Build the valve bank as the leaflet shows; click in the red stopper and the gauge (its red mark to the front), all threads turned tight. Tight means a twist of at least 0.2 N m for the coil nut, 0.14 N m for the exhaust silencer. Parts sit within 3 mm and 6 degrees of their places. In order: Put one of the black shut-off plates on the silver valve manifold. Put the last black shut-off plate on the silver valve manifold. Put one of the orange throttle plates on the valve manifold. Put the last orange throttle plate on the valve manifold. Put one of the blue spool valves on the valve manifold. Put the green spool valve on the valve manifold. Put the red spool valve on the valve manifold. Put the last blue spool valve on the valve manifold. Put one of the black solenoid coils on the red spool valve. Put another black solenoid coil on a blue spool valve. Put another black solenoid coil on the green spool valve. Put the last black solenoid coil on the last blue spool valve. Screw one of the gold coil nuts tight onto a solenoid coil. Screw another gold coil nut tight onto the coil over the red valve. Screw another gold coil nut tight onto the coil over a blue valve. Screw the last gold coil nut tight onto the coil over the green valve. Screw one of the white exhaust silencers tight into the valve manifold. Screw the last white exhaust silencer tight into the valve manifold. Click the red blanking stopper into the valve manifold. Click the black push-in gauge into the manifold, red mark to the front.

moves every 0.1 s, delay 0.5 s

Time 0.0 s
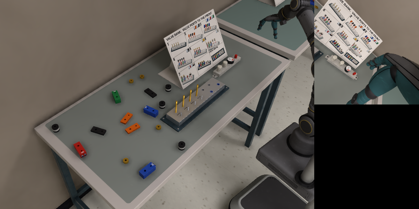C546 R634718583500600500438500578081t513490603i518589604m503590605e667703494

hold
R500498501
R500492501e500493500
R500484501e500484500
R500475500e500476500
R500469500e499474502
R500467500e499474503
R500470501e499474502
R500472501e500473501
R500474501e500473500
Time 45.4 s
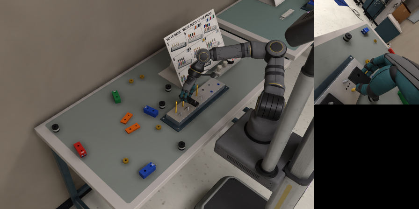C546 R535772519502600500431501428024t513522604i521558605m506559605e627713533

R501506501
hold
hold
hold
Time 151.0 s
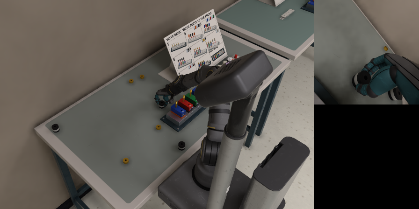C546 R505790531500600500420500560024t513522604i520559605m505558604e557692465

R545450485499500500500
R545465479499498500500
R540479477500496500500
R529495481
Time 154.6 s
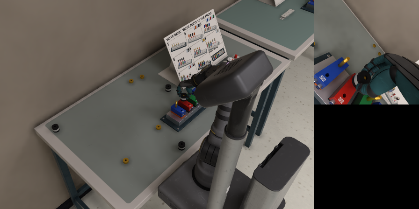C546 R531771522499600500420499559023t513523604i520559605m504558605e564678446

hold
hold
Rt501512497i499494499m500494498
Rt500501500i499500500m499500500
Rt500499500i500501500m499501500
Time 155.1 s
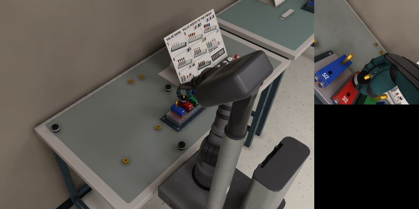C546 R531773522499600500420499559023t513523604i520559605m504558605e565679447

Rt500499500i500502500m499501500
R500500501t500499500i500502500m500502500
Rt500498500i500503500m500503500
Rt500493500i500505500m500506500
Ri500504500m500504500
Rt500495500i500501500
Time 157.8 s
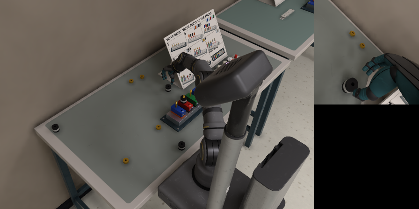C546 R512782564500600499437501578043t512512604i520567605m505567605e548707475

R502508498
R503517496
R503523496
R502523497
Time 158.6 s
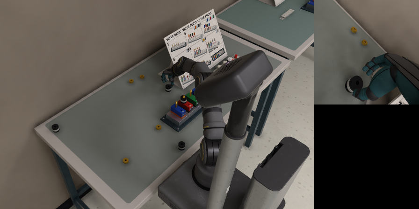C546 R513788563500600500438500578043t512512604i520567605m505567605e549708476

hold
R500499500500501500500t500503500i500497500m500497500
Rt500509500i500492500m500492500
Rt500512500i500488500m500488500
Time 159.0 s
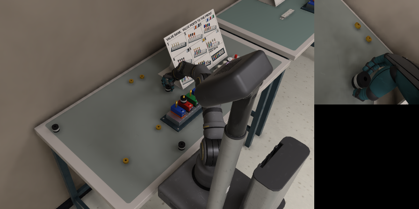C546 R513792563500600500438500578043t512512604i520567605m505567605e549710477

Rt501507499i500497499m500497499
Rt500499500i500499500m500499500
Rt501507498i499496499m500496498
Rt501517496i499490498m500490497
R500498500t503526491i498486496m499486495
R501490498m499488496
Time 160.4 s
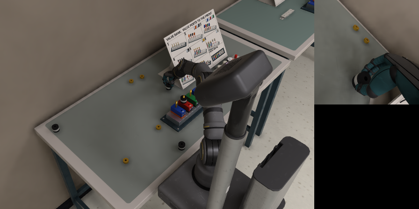C546 R515785561500600500437500578023t513522604i520557605m505557605e552702472

R553477474
R539493481t501520494
R525505488m500490496
R512508494
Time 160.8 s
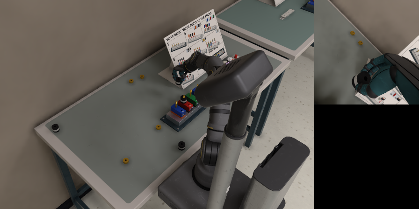C546 R531766551500600501437499578023t513522604i520557605m505557605e560687459

hold
Rt501521493
hold
hold
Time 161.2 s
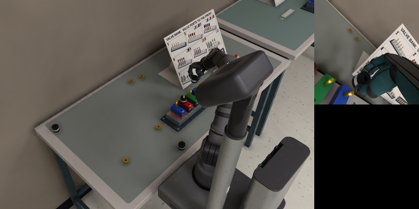C546 R547759543500600500438500578024t513521604i520557605m505557605e565682452

R499500500t502522493i499489497m499489496
R499502501
R499504501499500500500
R500505501
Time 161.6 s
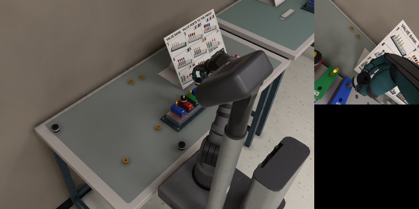C546 R549761542500600500438500578024t512521604i520557605m506557605e566682452

R500506500
R500506500
hold
hold
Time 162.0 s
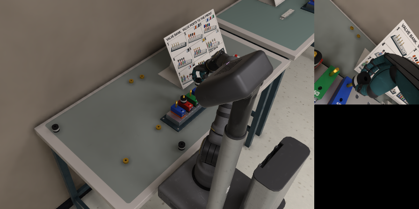C546 R549762542500600500438500578023t512521604i520557605m505557605e566683452

hold
R499501500
R499507500
R499514500
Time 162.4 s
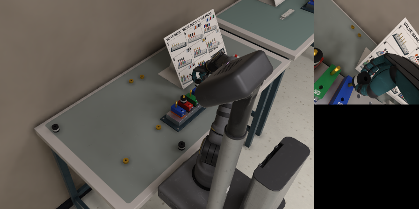C546 R549764542500600499438501578023t512521604i520557605m505557605e566683453

R500518500
R500519500
R500517500
R500515500
hold
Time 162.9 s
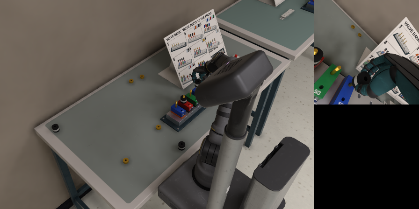C546 R549765542500600499438501578023t512521604i520557605m505557605e567684454

R499505500
hold
hold
Rt501516495i498492498m500492497
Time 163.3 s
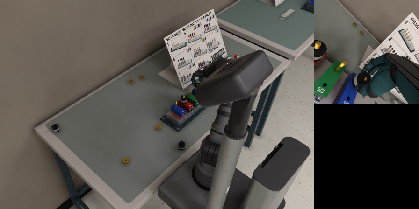C546 R549771542500600499438501578023t512521604i520557605m505557605e568686456

R500499501t500506499i499497499m500497499
Rt500499500i500501500m500501500
Rt500499500i501501500
R500500500t500499500i500502500m500502500
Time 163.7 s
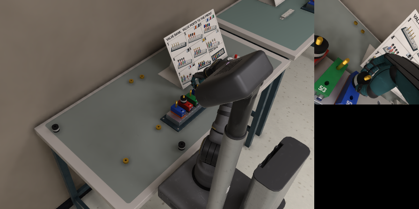C546 R549773542500600499438501578024t512520604i520557605m505557605e568686456

Rt500498500i500502500m500502500
Rt500495500i500506500m500506500
Rt500495500
Ri500504500
R499498500
R499490500t501497500i499503500m500503500
R499481500
R498470501500501500500
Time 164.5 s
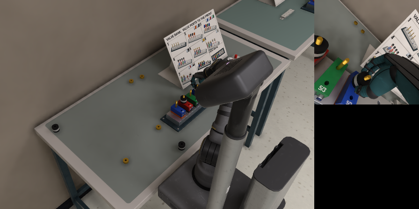C546 R549773542500600499438501578034t512516604i521562605m505562605e568686456

R495465501500503500500i500501500
R484469503500508500500
R471479505500514500500
R454495511501517500500
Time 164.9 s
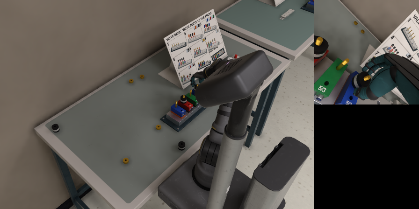C546 R549772542500600499438501578041t513513604i520566605m505566605e568685455

R443509518501517500500
R439521529501514500500
R440527539501509500500
R445533546501506500500
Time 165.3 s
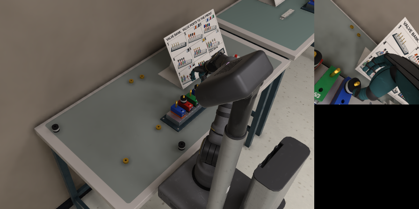C546 R547761542500600499442501581043t513511604i520567605m505567605e563682452

R450537549501504500500
R458539545
R465538539501502499500
R475531529
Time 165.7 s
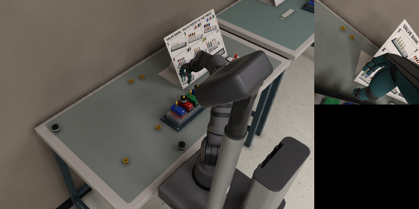C546 R529764549499600499457500590043t513511604i520567605m505567605e552685458

R483524520501501500500
R491514511
R496507505
hold
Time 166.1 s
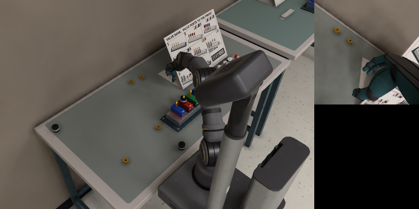C546 R513776564499600499462500592043t513511604i520567605m505567605e541702471

hold
hold
B500501501
B499509503
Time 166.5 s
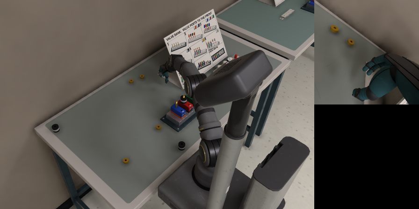C546 R507783570500600500463500593043t513511604i520567605m505567605e537711475

B498522507
B498531510
B498529510
B499517506
hold
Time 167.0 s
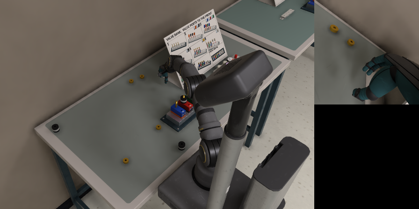C546 R507784570500600500462500593043t513511604i520567605m505567605e537711474

hold
hold
hold
hold
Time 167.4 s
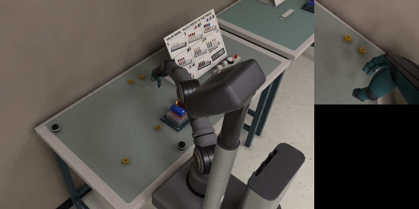C546 R495783560500600501460499592043t513511604i520567605m505567605e528711465

B500503500
B500510500
B500519500
B500528500
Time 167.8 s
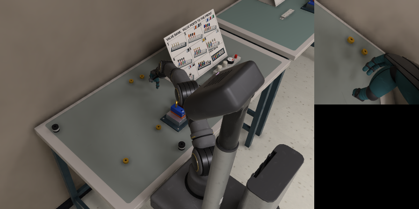C546 R495783560500600500460500592043t513511604i520567605m505567605e528711466

B500535500
B500543500
B500550500
B500556499
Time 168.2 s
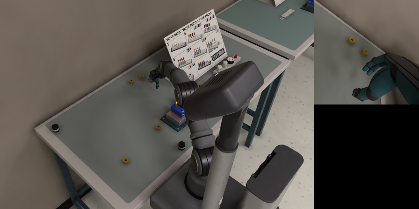C546 R494784559500600500460500592043t513511604i520567605m505567605e526711463

B500561499
B500566500
B500571500
B500574500
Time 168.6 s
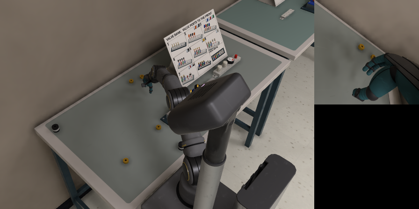C546 R484784548500600500460500592043t513511604i520567605m505567605e514711451

B500576499
B500577500
B500577500
B501576500
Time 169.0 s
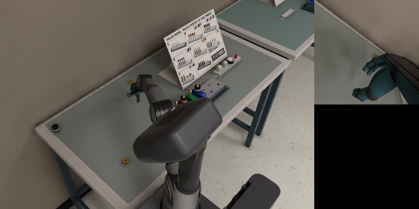C546 R467784529500600500460500592043t513511604i520567605m505567605e497711432

B501574499
B500571499
B500567500
B500563500
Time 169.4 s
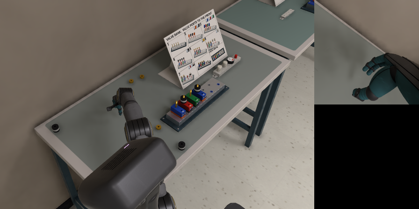C546 R446783506500600500460500592043t513511604i520567605m505567605e476711409

B500558500
B500552499
B500545500
B500538500
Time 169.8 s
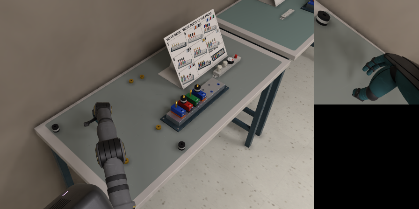C546 R426783485500600500460500592043t513511604i520567605m505567605e456711388

B500530500
B500521500
B500513500
hold
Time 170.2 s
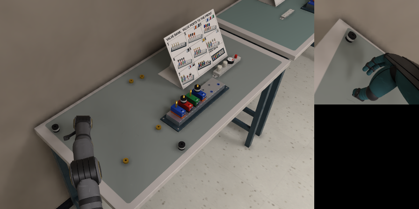C546 R410783468500600500461499592043t513511604i520567605m505567605e441711372

hold
hold
hold
hold
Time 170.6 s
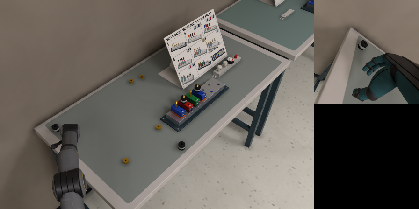C546 R402783460500600500460499592043t513511604i520567605m505567605e435711365

B502500500
B511499500
B525497500
B540494499
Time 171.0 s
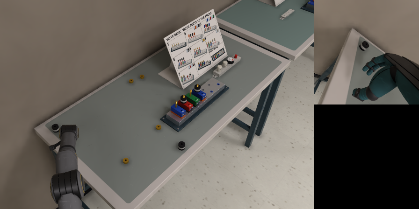C546 R402783459500600500461500592043t513511604i520567605m505567605e434711365

B552493499
B559493499
B560493499
B555493499
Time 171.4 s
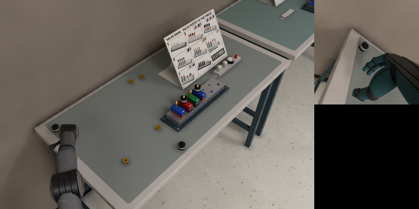C546 R400783462499600501461499592043t513511604i520567605m505567605e432711368

B545494499
B531496499
B515498500
hold
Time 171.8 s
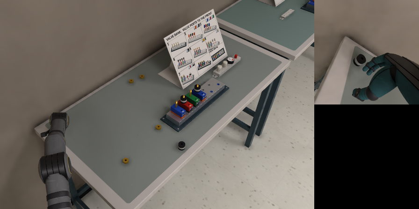C546 R385784480500600500461500592043t513511604i520567605m505567605e417711385

hold
hold
hold
hold
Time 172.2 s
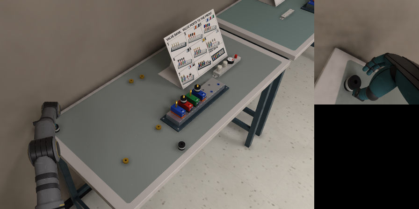C546 R376784492500600500461500592043t513511604i520567605m505567605e409711396

hold
R500508499
R500517498500499500500
R500524498
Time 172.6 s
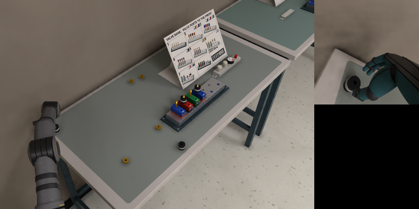C546 R377783491500600500461500592043t513511604i520567605m505567605e409711396

R500523499
R500516499
hold
hold
R500501500
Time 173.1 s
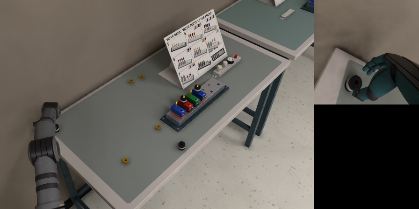C546 R377787491500600500460500592043t513511604i520567605m505567605e409713397

hold
R500500500
Rt500506500i500495500m500495500
R500499500500501500500t500512500i500489500m500489500
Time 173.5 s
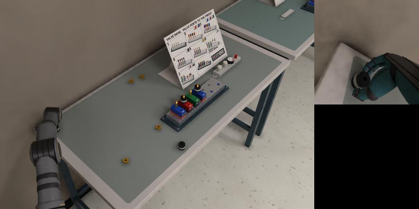C546 R377792490500600500460500592043t513511604i520567605m505567605e409715398

Rt500512500i500488500m500488500
Rt500506499i500497499m500498499
Rt501514496i499495498m500495497
Rt502524492i498490497m500491496
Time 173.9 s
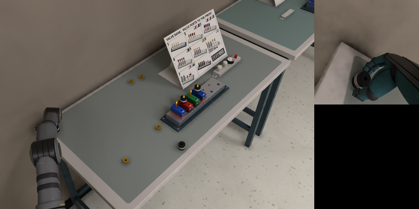C546 R377792490500600500460500592043t513511604i520567605m505567605e409715398

Rt502524492i498488497m500489496
Rt502523492i499486497m500488496
R501494498t502523492i499486496m499487496
R504485496
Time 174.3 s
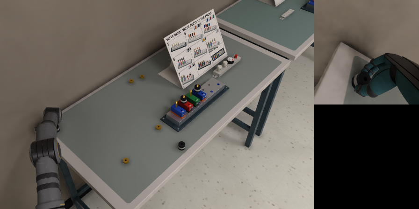C546 R377792490500600500461500592027t513520604i520559605m505559605e409715397

R511471488500499500500t502524491
R522459477
R532451465
R539446455
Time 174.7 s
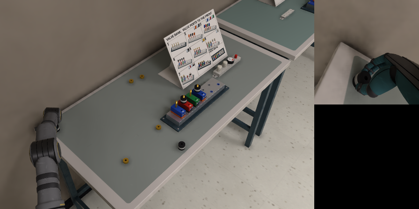C546 R377792490500600500461500592023t513522604i520558605m505558604e409715397

R542447451
R541449451
R535458458
R526469468
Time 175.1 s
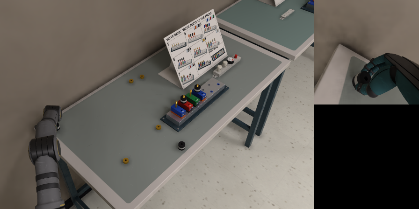C546 R381783486500600501460499592023t513522604i520557605m504558605e413701392

R517481479t501523492i498489497m501489496
R509490489
hold
hold
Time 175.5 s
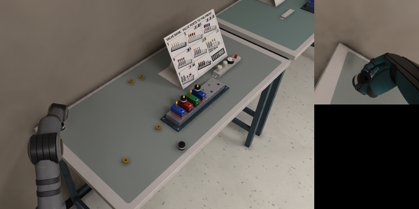C546 R394766471499600501460499592023t514522604i520557605m504558605e422683377

hold
hold
B496500500
B485500500
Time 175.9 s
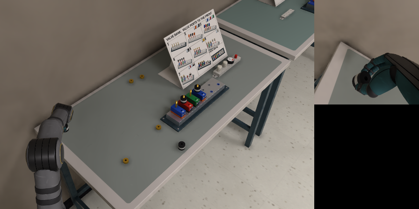C546 R400759464500600501460499592023t513522604i520557605m505558605e424679371

R501499500500501500500 B469500501
Rt501522492 B454500501
B445500501
B441500501
B442500502
